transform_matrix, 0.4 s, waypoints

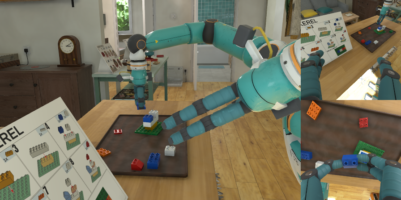R 436 -503 123, -1 0 -100, -11 -99 0, 26, tips 0 -23 129, 12 20 130, -12 20 130. L 426 86 281, 42 -70 -58, -86 -50 -2, 126, tips 0 75 145, 12 -74 147, -12 -74 147. Base. Camera 590 458 423, -19 -94 -27, -98 20 -3
right matrix: 0.993 -0.114 -0.012 0.436 -0.114 -0.993 -0.001 -0.503 -0.012 0.002 -1.000 0.123; gripper: 0.026; thumb: 0.000 -0.023 0.129; index: 0.012 0.020 0.130; middle: -0.012 0.020 0.130
left matrix: 0.279 -0.863 0.421 0.426 -0.506 -0.505 -0.700 0.086 0.816 -0.018 -0.577 0.281; gripper: 0.126; thumb: 0.000 0.075 0.145; index: 0.012 -0.074 0.147; middle: -0.012 -0.074 0.147
base: 0.000 0.000 0.000

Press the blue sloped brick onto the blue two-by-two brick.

right matrix: 0.946 0.325 -0.007 0.424 0.325 -0.946 -0.006 -0.521 -0.009 0.004 -1.000 0.125; gripper: 0.011; thumb: 0.000 -0.010 0.122; index: 0.012 0.009 0.125; middle: -0.012 0.008 0.125
